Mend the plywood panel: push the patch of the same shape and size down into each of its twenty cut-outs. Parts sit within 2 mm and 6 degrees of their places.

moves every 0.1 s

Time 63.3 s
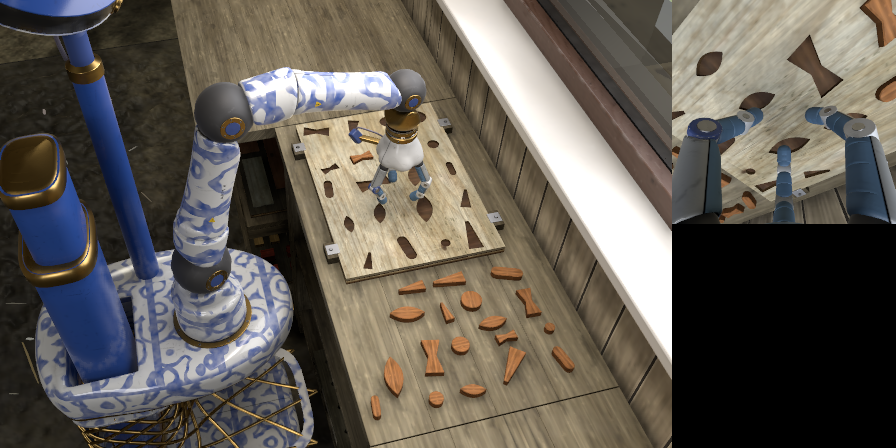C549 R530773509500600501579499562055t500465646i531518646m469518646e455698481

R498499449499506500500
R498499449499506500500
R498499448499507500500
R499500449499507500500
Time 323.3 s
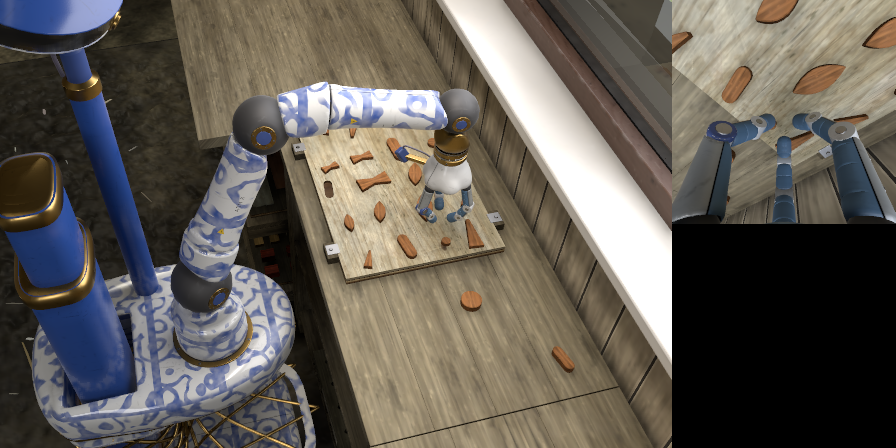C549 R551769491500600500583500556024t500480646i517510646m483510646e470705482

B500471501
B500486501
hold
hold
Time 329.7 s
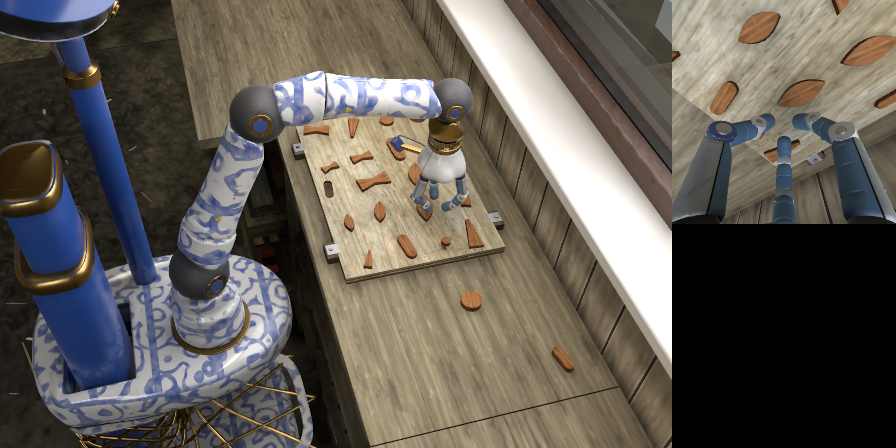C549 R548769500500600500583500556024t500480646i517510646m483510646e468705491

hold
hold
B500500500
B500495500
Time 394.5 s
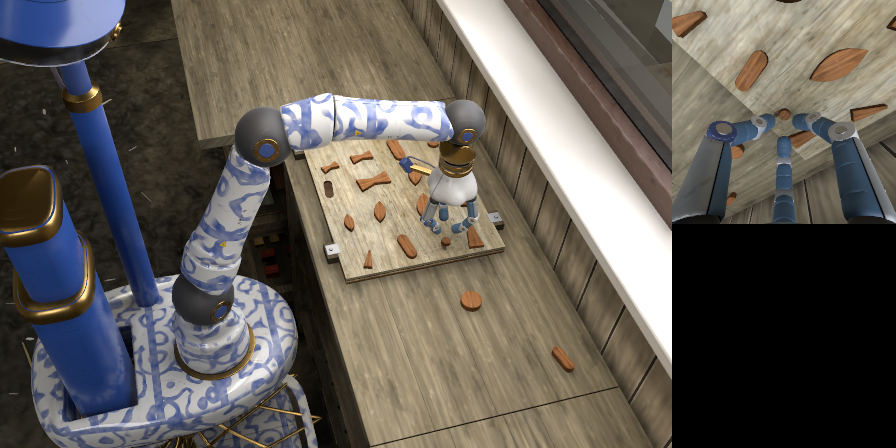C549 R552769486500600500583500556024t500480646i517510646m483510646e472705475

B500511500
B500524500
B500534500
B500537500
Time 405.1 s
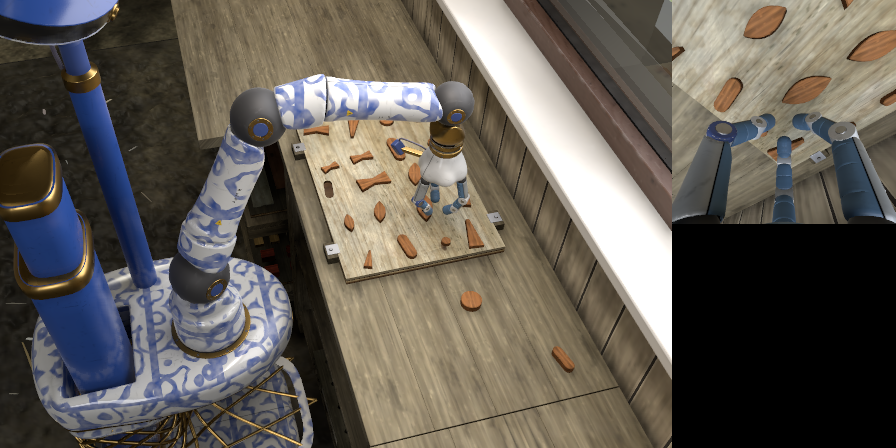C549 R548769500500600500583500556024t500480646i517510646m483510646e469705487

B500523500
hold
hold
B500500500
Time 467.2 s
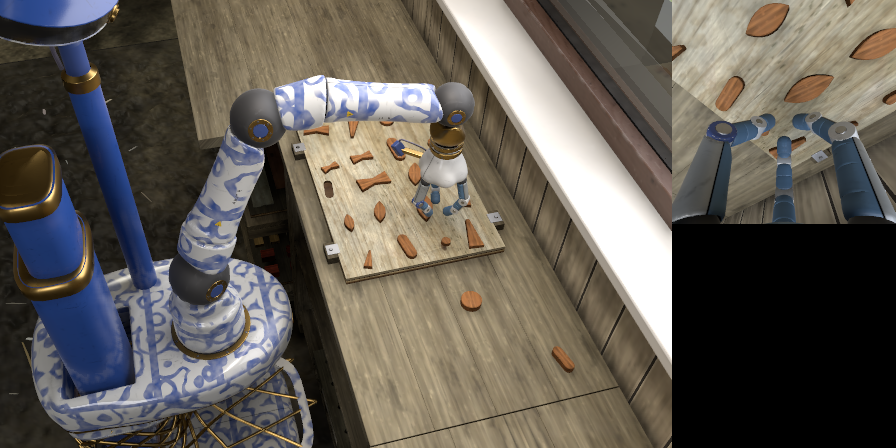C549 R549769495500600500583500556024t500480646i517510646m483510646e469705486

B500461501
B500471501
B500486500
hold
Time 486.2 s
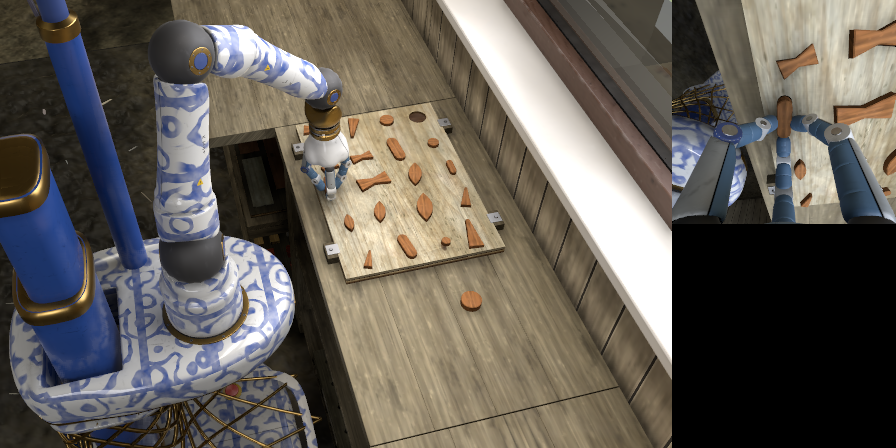C549 R496779519504600499594496465018t500484647i514509646m483509647e444667479

R500504500
R500503500
R500503500t500501500i500498501m501501500
Rm502501500
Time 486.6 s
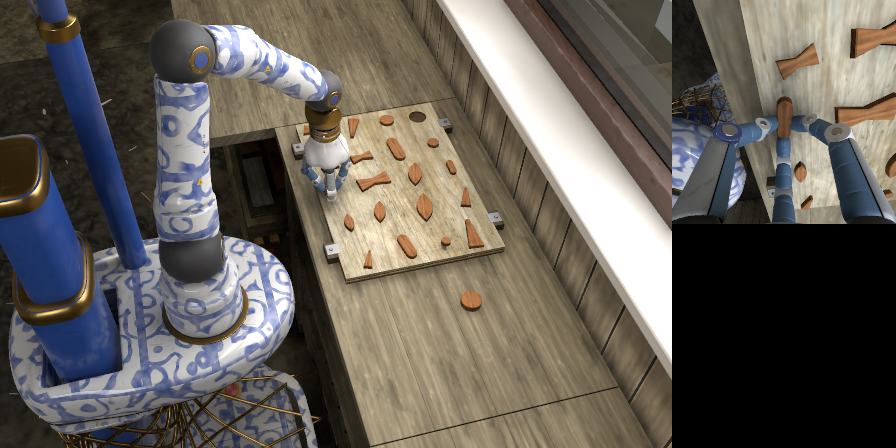C549 R496780519504600500594496465019t500484647i514509646m483509647e444668479

Rt500502500i500496501
Ri498494500m503500500
Ri499495499
R500501500t500501500i500499500m501500500
R500500500t500500499i501501500m499500500
R500500500t500499499m498500499
Rt500498499i502501499m497501499
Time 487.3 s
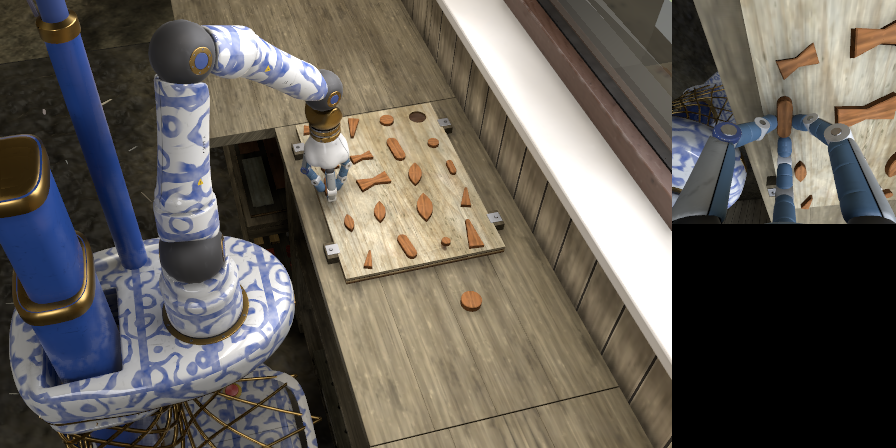C549 R496779519504600500594496465021t500483647i515510648m482511647e444668479

R500499500t500497500i503501500m497501500
R500497500t500494500i507504499m495503500
R500491500t500494500i506503499m496502500
R500486500i504502499m499501500
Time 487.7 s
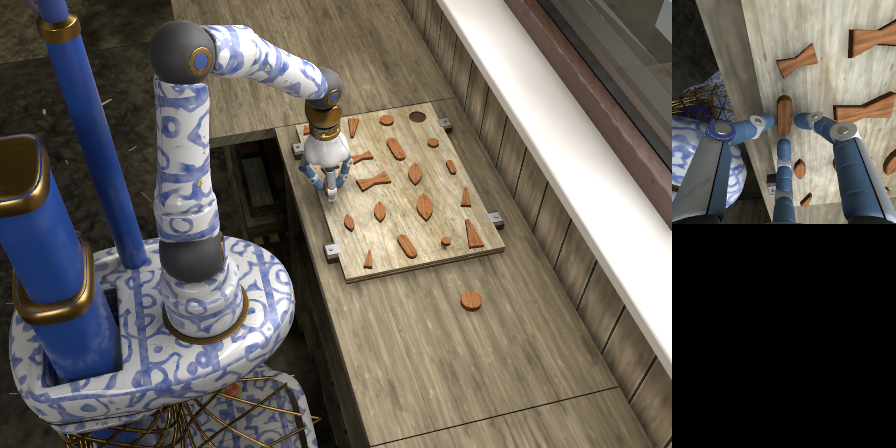C549 R496778519504600500594496465032t500477647i520513647m478513647e444667478

R500490500i502500500m501499500
Rm501499500
hold
hold
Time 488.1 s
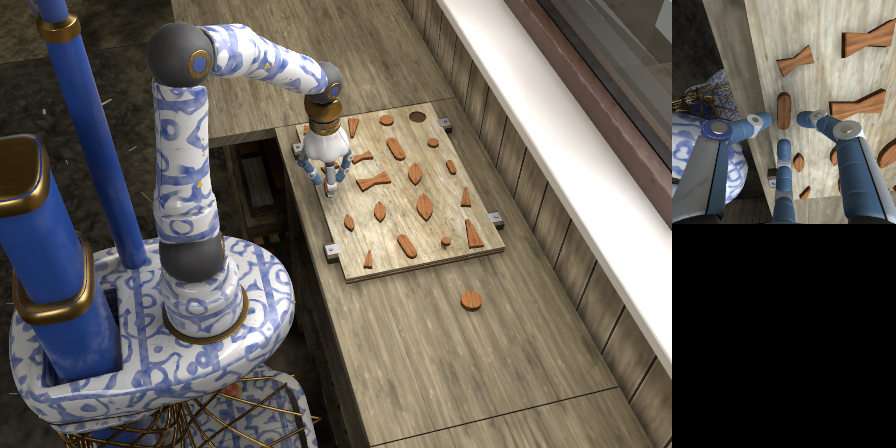C549 R496775519504600500594496465034t500475646i522513647m478513647e444666476

R500498501t500502500i497498500m503498500
R500498503500500501500t500505500i495497500m505497500
R500498504
R500500503500500501500t500505500i495497500m505497500
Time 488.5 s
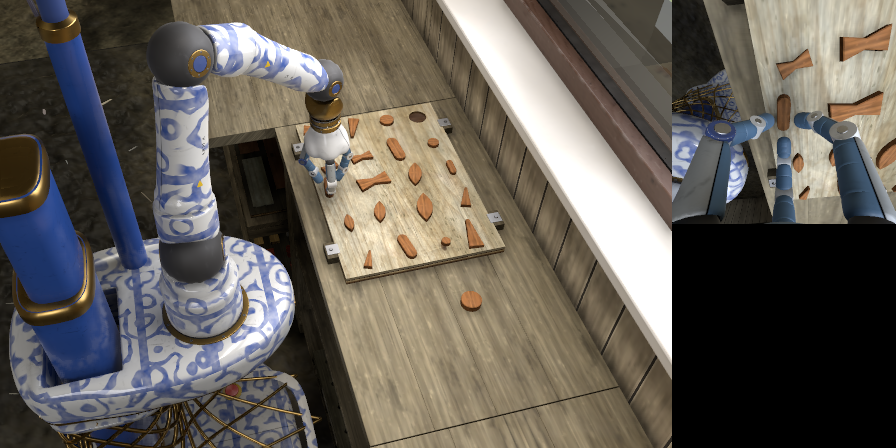C549 R496775521503600500594497465026t500479646i518511647m482510647e444667476

R500500502t500505500i495497500m505497500
R500500503500500501500t500505500i495497500m505497500
R500501503t500505500i495497499m505497499
R500501503500500501500t500505500i495497499m505497499
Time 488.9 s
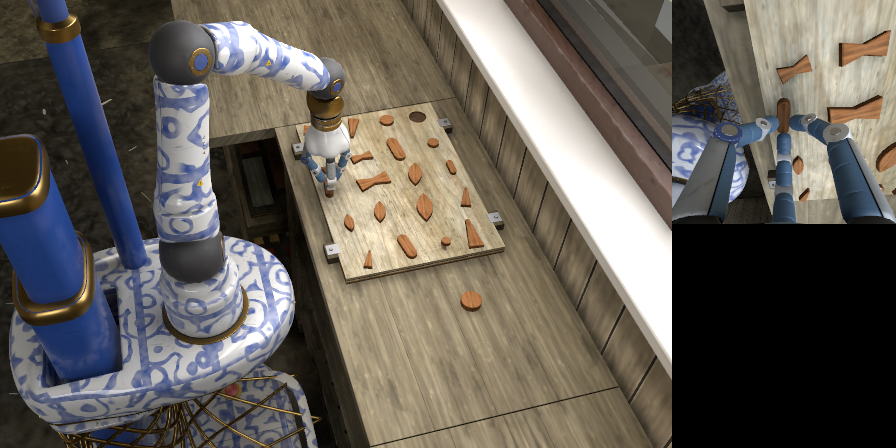C549 R496775522502600499594498465015t500484646i514508647m487508647e444667478

Rt500505500i495497500m505497500
R499501501500500501500t500505500i496498500
Rt500505500i496498500m504498500
R500502500500500501500t500505500i495497500m505497500
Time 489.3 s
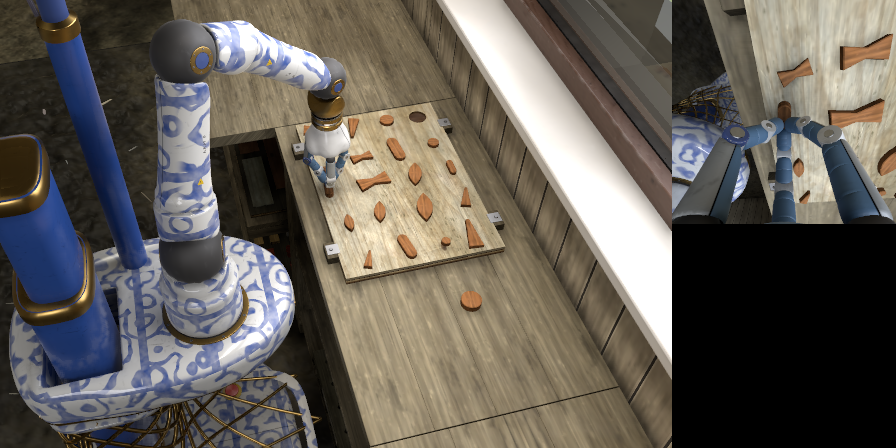C549 R496775522501600499594499465003t500491647i508505647m492505647e444668479

R501506500t500505500
R501510500t500504498i495497497m506497497
R500511500t500505497i493496496m507496496
R500513499t500511494i487493492m513492492
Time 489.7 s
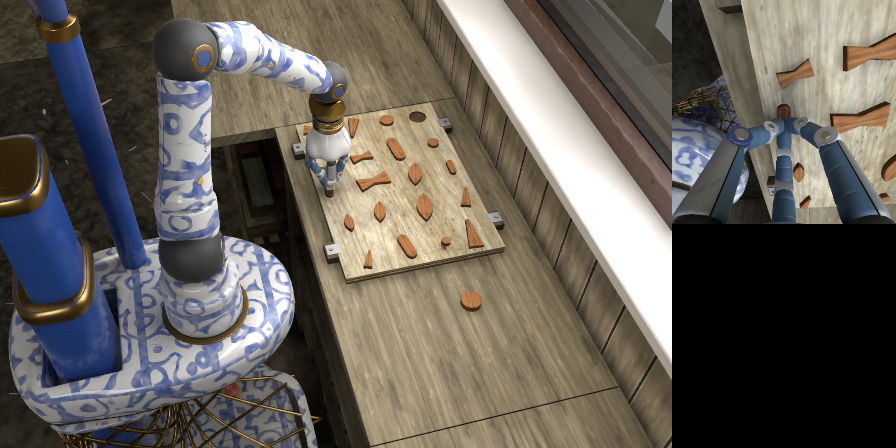C549 R496778522500600500594500465000t500493647i507504647m494504647e445668481

R500514500t500516491i481489487m519489487
R499516500t500517491i479488486m521488486
R500517500
hold
hold
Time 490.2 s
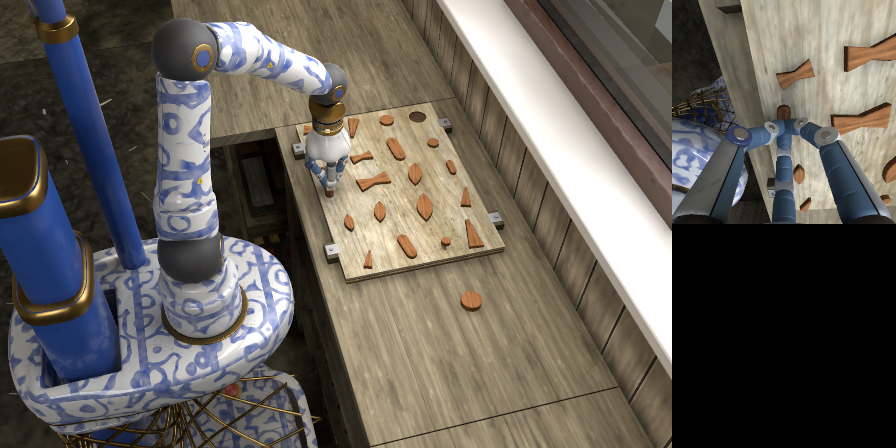C549 R496778522500600500594500465000t500494646i506503646m495503646e445668482

R500500500t500513493i483490489m517490489
R500485500t500503497i494496495m506496495
R500475499t500491500i507504499m493504499
R499474499t500487500i511507500m488507500
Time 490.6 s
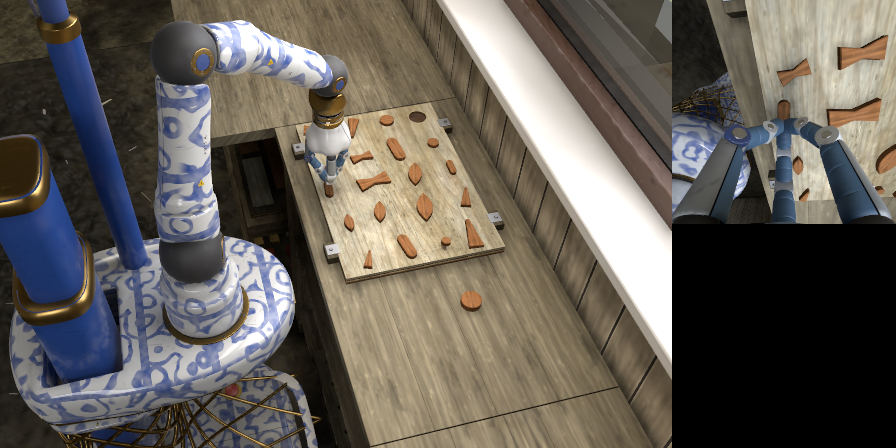C549 R496772522500600500594500465000t500491646i507504646m493504646e445667477

R500485500
hold
hold
hold
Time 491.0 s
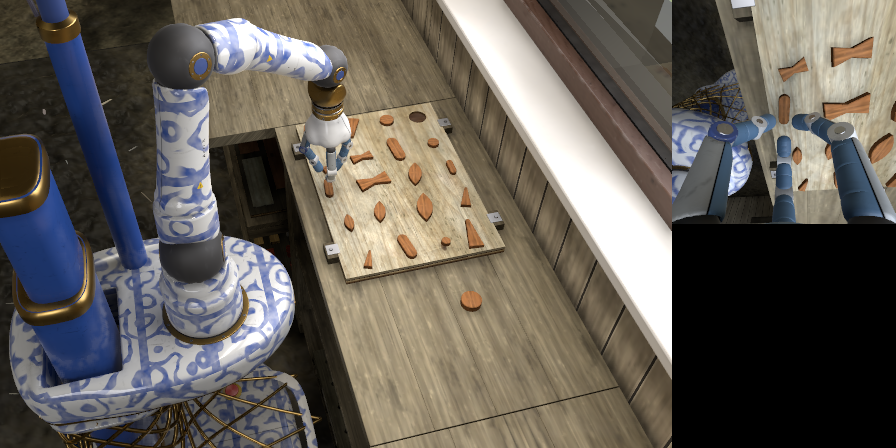C549 R496769522500600500594500465023t500481646i516510647m483510647e445666475

B500501500
B500507500
B500518501
B500528501
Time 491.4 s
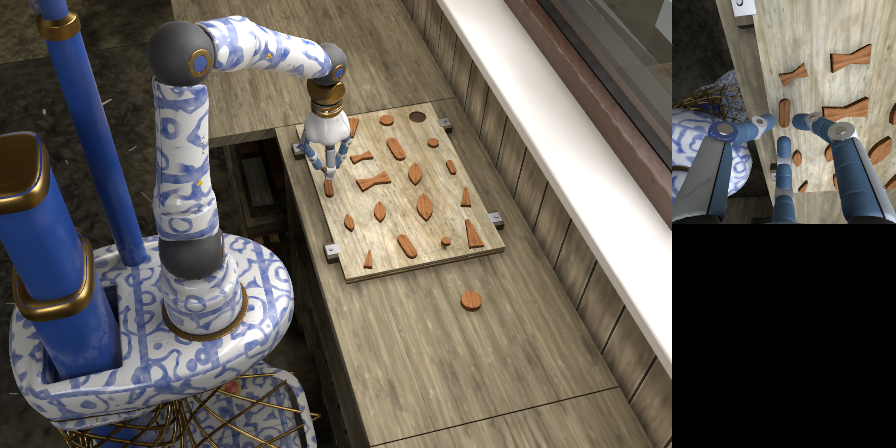C549 R495769525500600500594500465024t500480646i517510647m482510647e444666478

B500535502
B500535502
B500530501
B500521500
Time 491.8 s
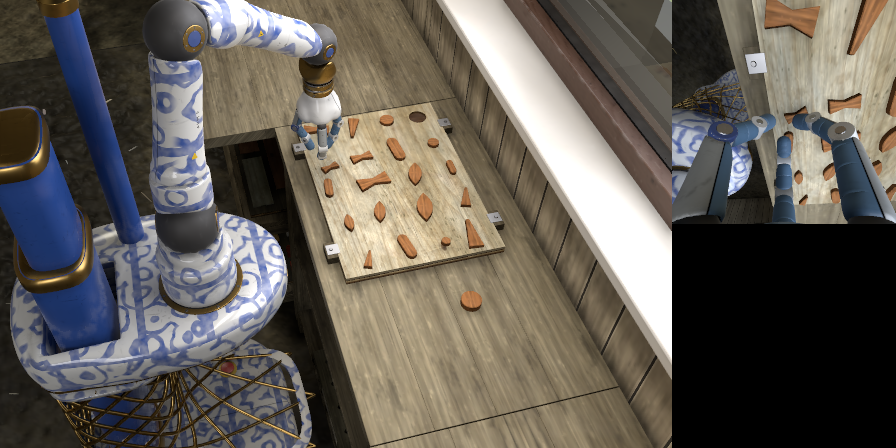C549 R491769540500600499594500465024t500480646i517510647m482510647e440666492

hold
hold
hold
hold
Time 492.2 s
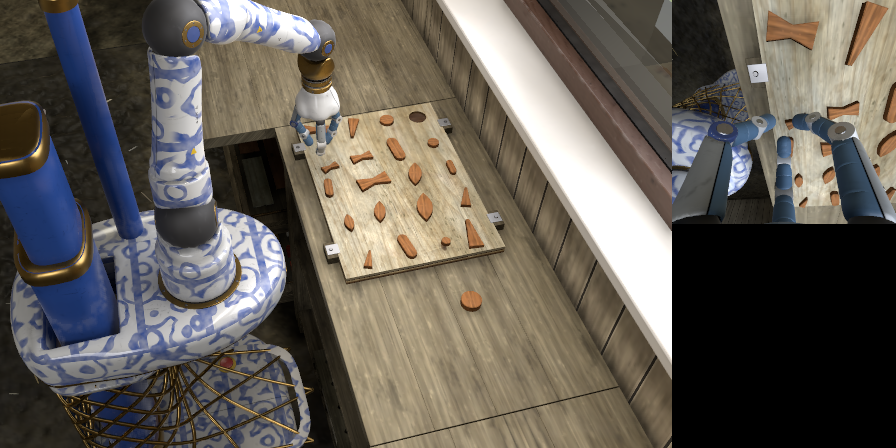C549 R491769542500600500594500465024t500480646i517510647m482510647e439666494

R500500501
hold
hold
R506500493t500497500i503501500m498501500
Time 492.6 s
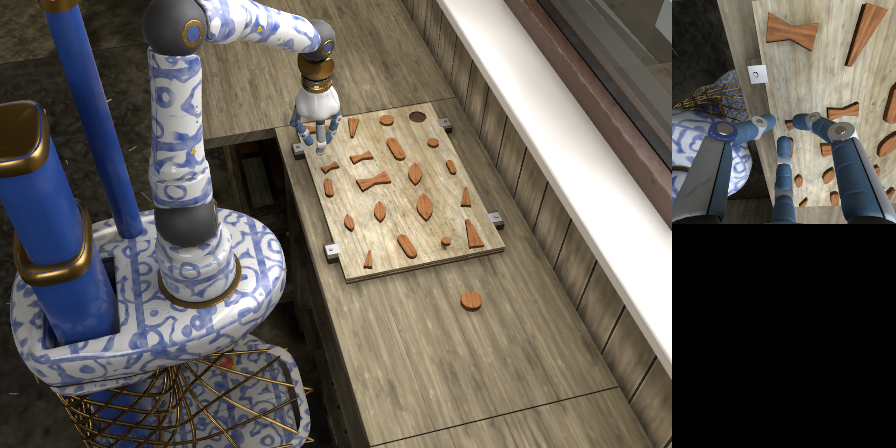C549 R491769542500600499594500465024t500480646i517510647m482510647e439666494

R513500484t500491500i508504500m493504500
R519501476t500488500i511506500m490506500
R524501470
R530501463
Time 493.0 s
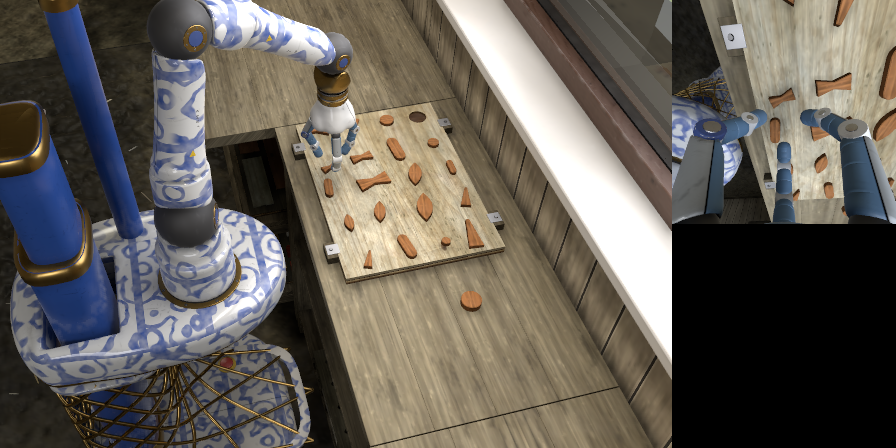C549 R500769531500600500594500465046t500469647i527515647m473515647e442666492

R534501459
R536502457500499500500
R536502457
R535501457
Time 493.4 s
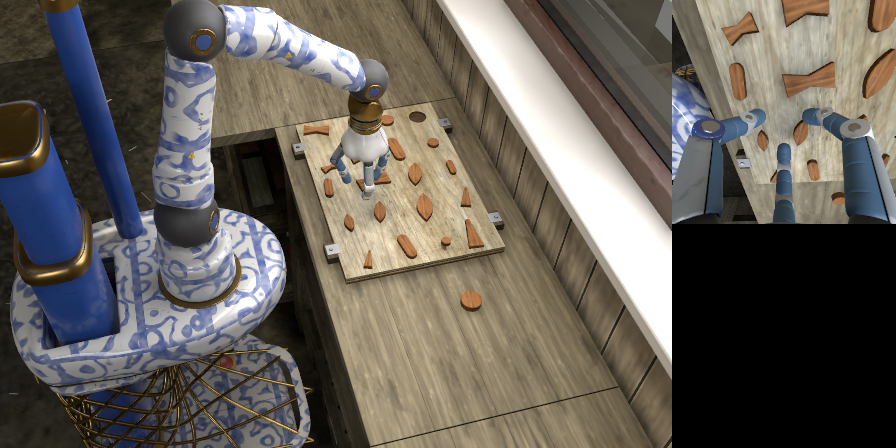C549 R515770512499600500594501466048t500468646i528516647m472516647e447666492

R535502457e518506511
R536502456e522508513
R536502457
R535502457
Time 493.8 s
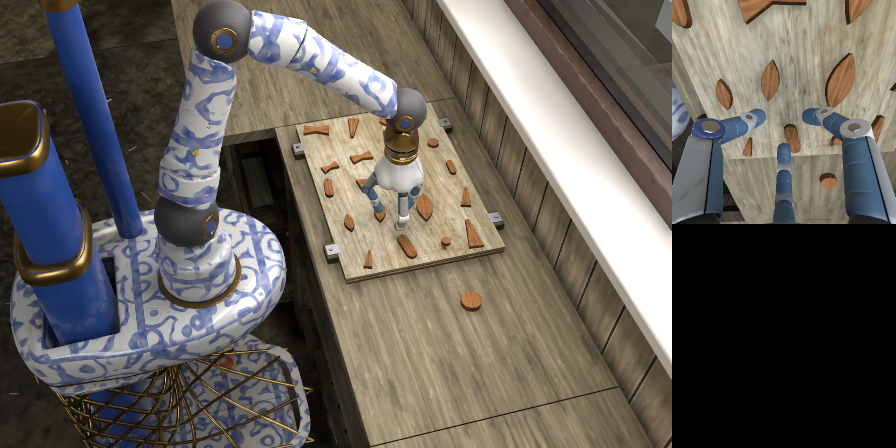C549 R528770495499600500594501466048t500468646i528516647m472516647e457670496

R535502457
R535502457500499499500
R536503457
R535503457
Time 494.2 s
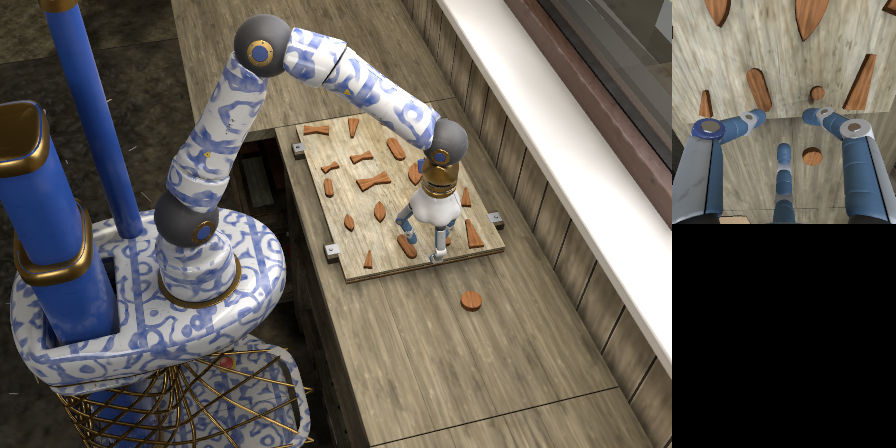C549 R546771474499600500594501467048t500468646i528516647m472516647e473676495

R534504457e537520492
R532506461
R529509466
R522511473
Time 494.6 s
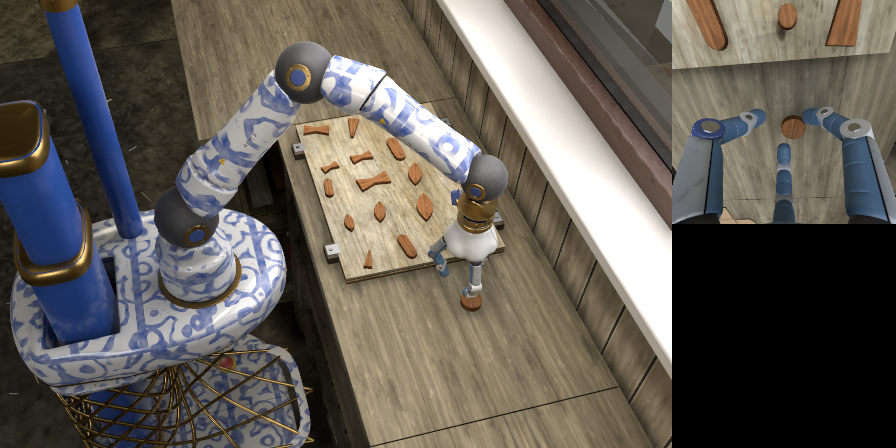C549 R559774457499600500594501467049t500468646i528516647m472516647e488685490

R515512481500499499500
R508510490
R504507496
R501503499
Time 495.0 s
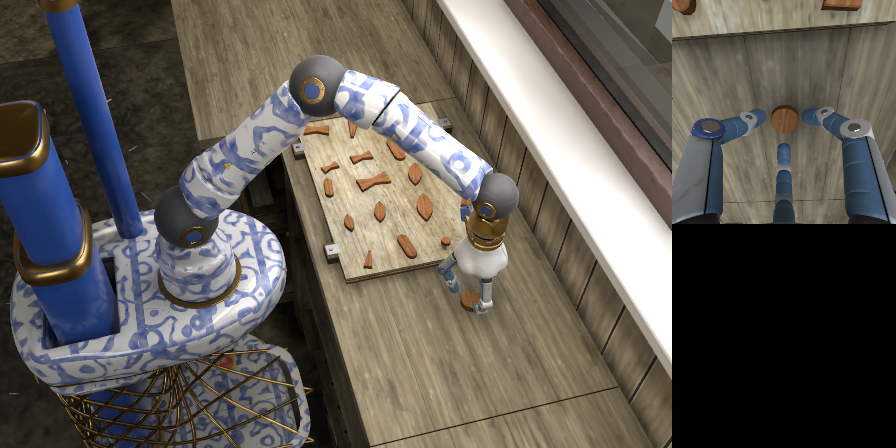C549 R562778453500600500595500468049t500468646i528516647m472516647e494689487

R500501500
hold
hold
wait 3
R500506500
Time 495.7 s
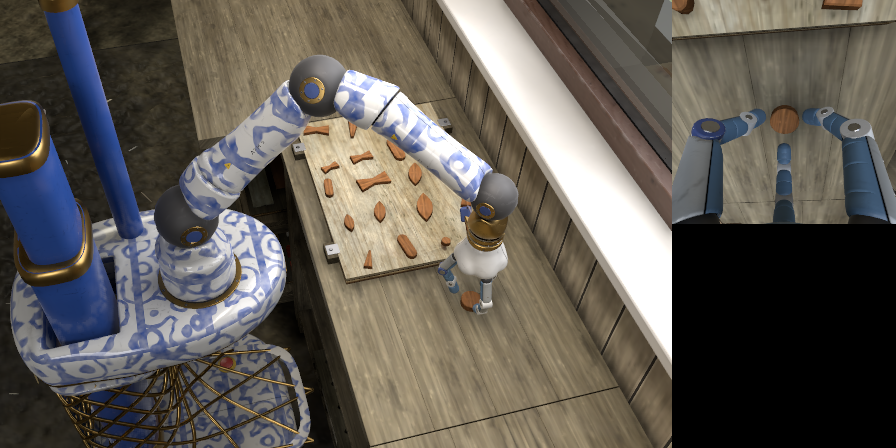C549 R562778453500600500595500468049t500468646i528516647m472516647e494689487

R500511500
R501511500
R501507501
hold
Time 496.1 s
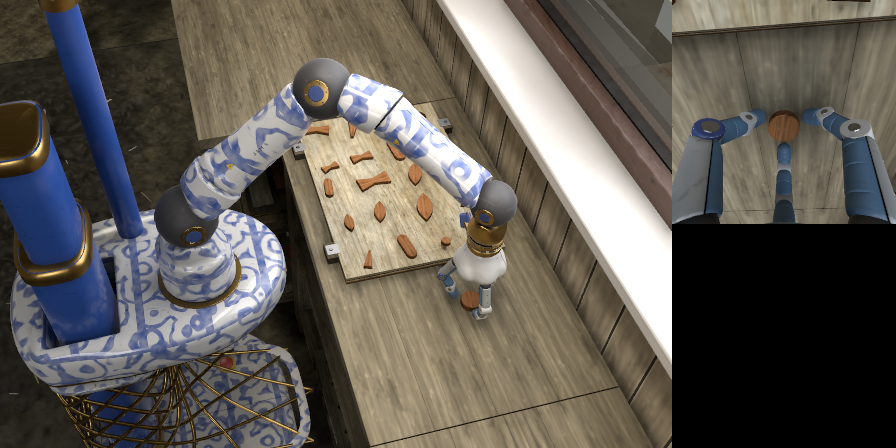C549 R562783453500600500595500468049t500468646i528516647m472516647e495690487

R499500500
hold
hold
Rt500503500i497499500m503498500
Rt500505500i496497500m505497500
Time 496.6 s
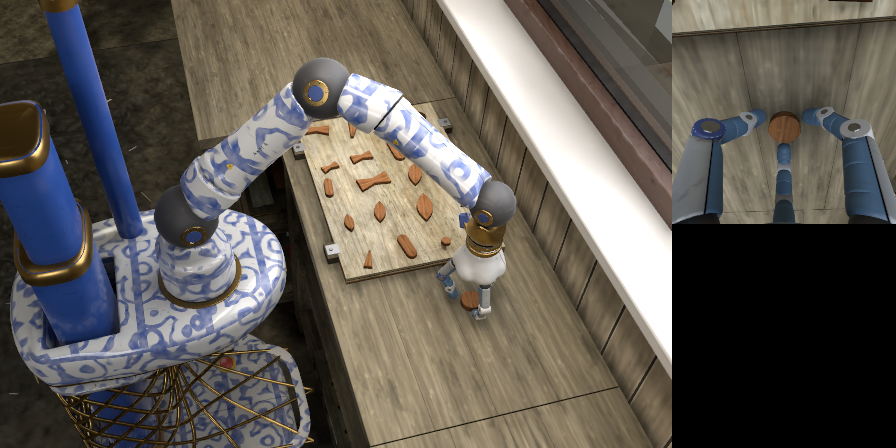C549 R562783453500600500595500468048t500468646i528516647m473516647e495690487

Ri496497500
Rt500505500i496497500m505497500
Rt500504500i495498500
Rt500503499i496498498m504497498
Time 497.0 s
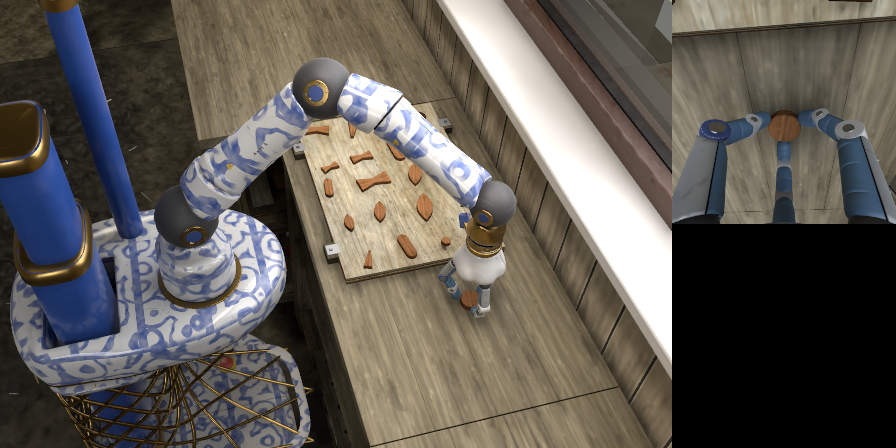C549 R562783453500600500595500468037t500474647i524513647m477513647e495690487

Rt500507498i490495496m510494496
Rt500511495i486492493m515491492
Ri486492494m515492493
hold
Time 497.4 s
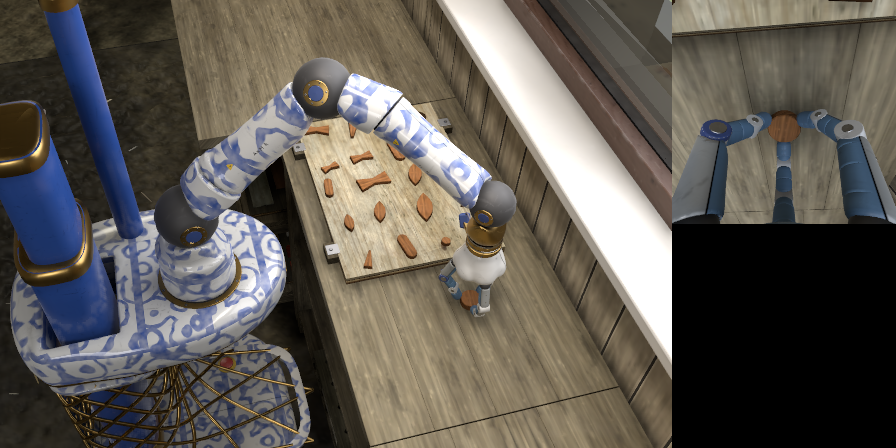C549 R562783453500600500595500468033t500475646i522512646m479512646e495690487

hold
R500491500
R500481502
R499476513
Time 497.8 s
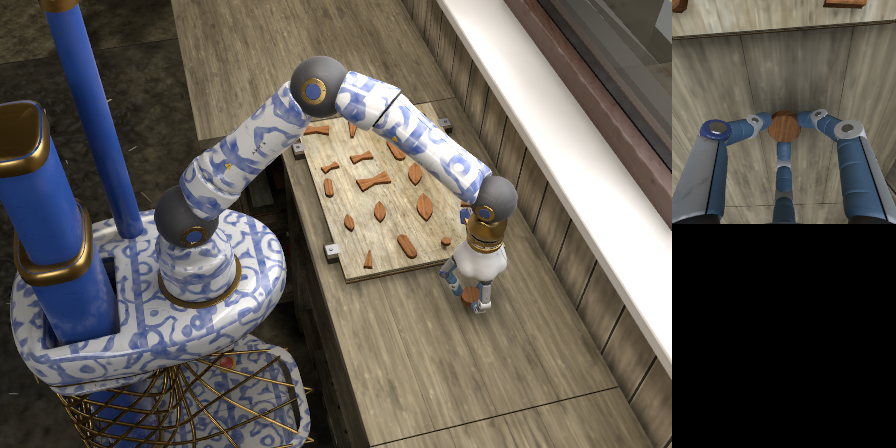C549 R562779454500600500595500467033t500475646i522512646m479512646e494689487

R497478526
R495484539e484492520
R493491548
R493496553
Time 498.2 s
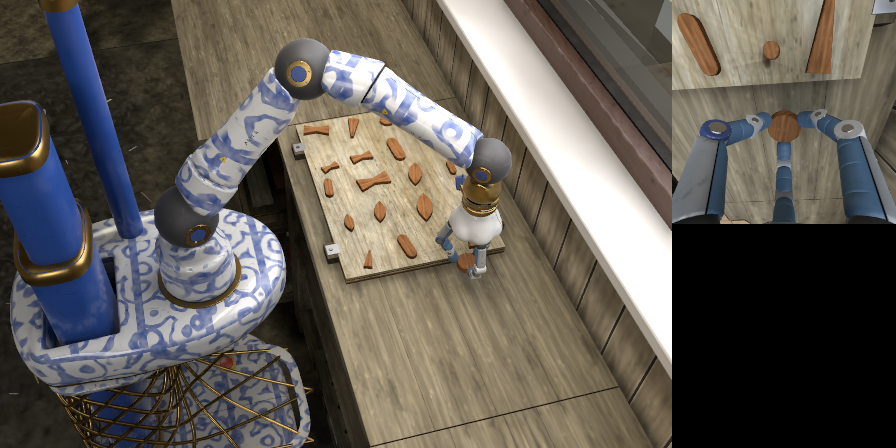C549 R561772467500600500595500468033t500475646i522512646m479512646e487685495

R493498553
R492499553
R492500553
R493500553
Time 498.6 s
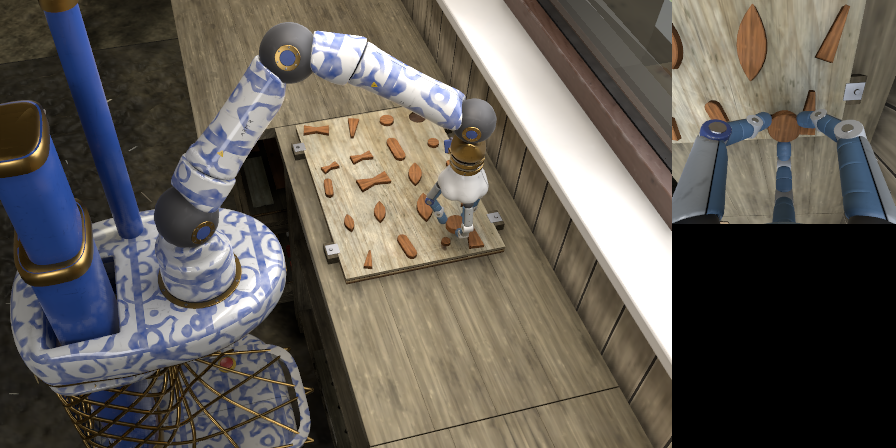C549 R557771493500600500595500467033t500475646i522512646m479512646e481684503

R493500553e490506521
R493500553e491507522
R493500553
R493501552
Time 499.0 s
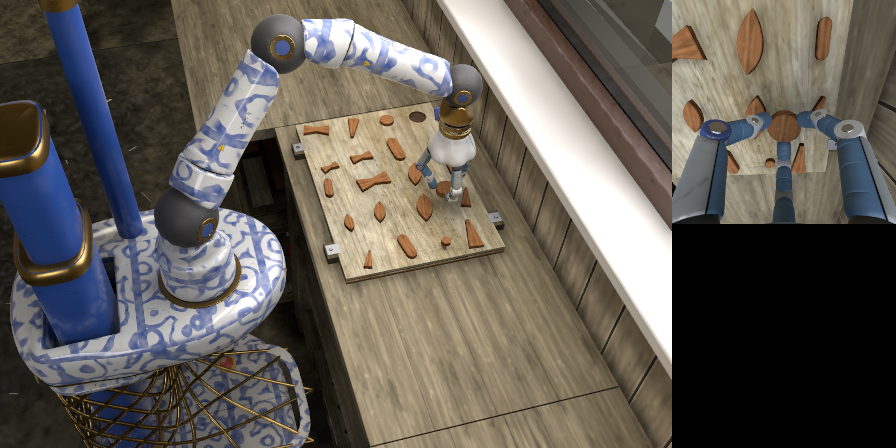C549 R554771516500600500595500467033t500475646i522512646m479512646e477686512

R493500553
R493500553
R493500552
R492501552
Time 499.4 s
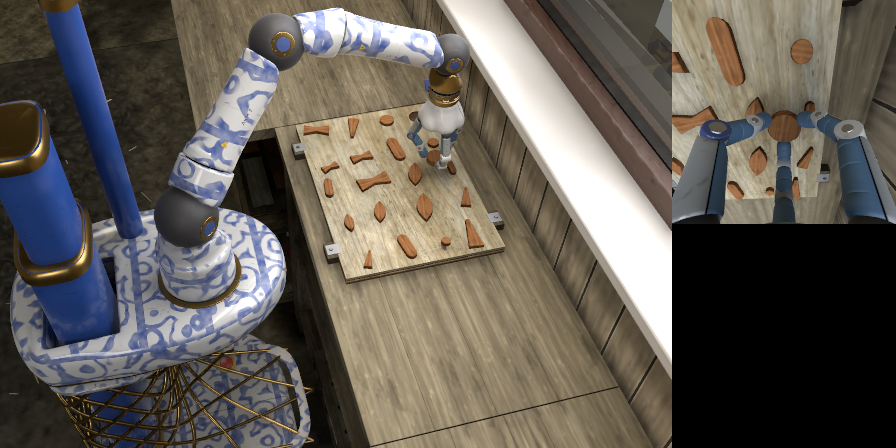C549 R552771539500600500595500467033t500475646i522512646m479512646e475691520

R492500553e500519520
R493500553e502522520
R493501552
R493503548
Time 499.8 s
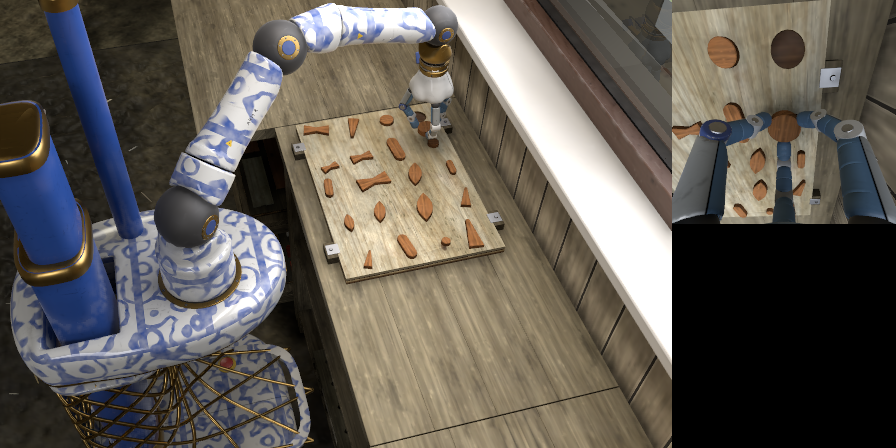C549 R549771562500600500595499467033t500475646i522512646m479512646e476700528

R494505544
R495507535
R497509525501500501500
R498508514
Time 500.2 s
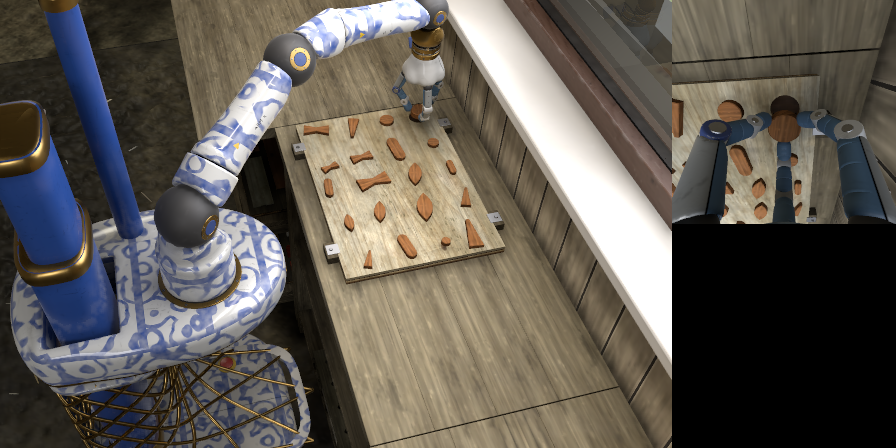C549 R546774578500600500595500467033t500475646i522512646m479512646e479711533

R500507506
hold
R500501501
hold
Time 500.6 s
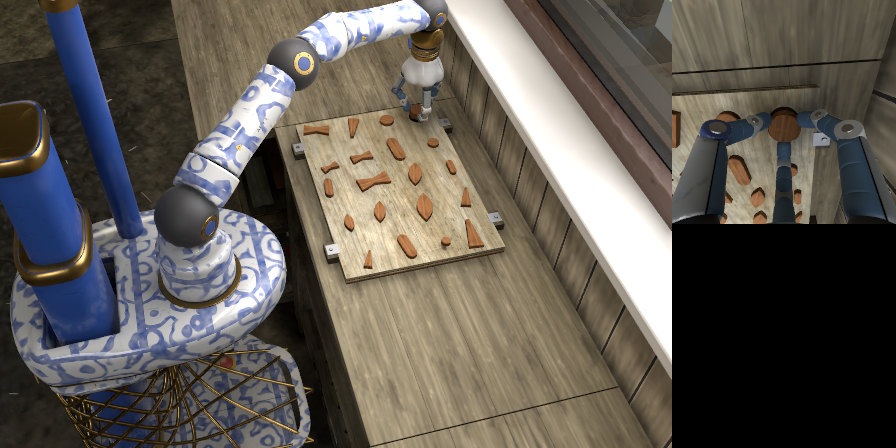C549 R546776580500600500594500467033t500475646i522512646m479512646e480713533

hold
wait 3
R500502499
R500504499
R500505500
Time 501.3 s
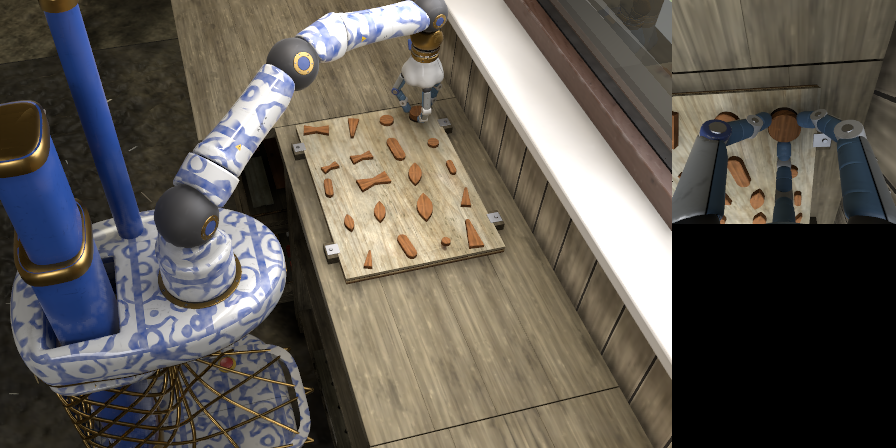C549 R546777580500600500595500467033t500475646i522512646m479512646e480713533

R500505500
R500505500
R499504500
hold
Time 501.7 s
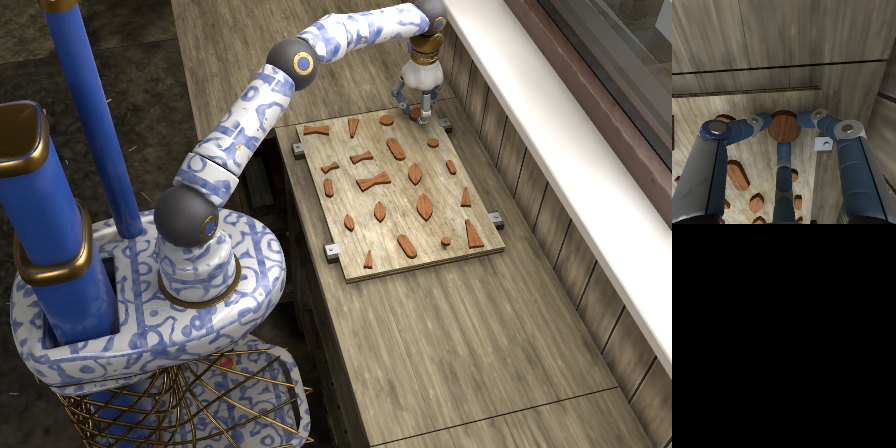C549 R546779580500600500595500467033t500476646i522512646m479512646e480713534

R500503500
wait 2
R500503501
R499503501
R499502501
hold
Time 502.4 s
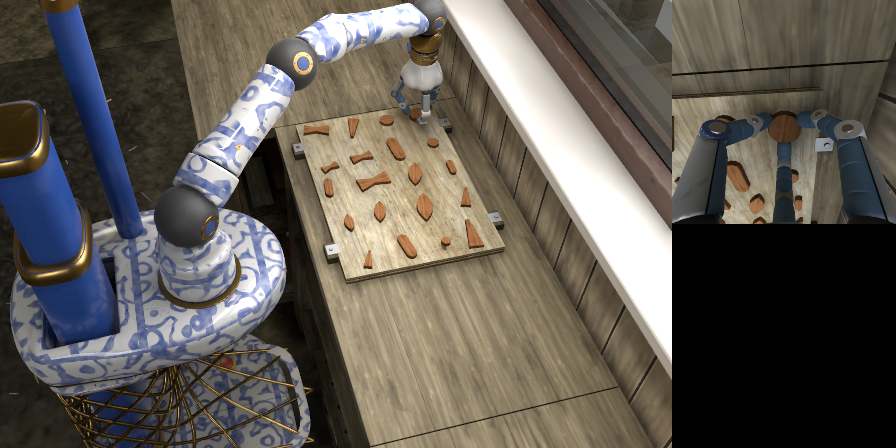C549 R546779580500600500595500467034t500476645i522513646m479513646e480713534

hold
R499501501t500505498i493496497m507496497
R499500501t500500501i499500500m501500500
Rt500499500i501500500m499500500
Rt500498500i501500500m499500500
R500500501i502500500m499500500
R500498500t500498500
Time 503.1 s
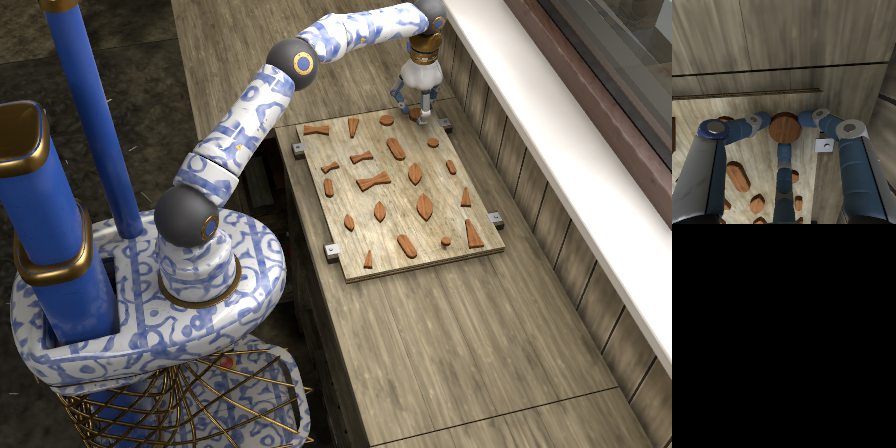C549 R546779580500600500595500467039t500474646i524513646m476514646e480713534

R500491500t500499500
R500484500
R500488500m500500499
Rt500499500i500501500m499500500
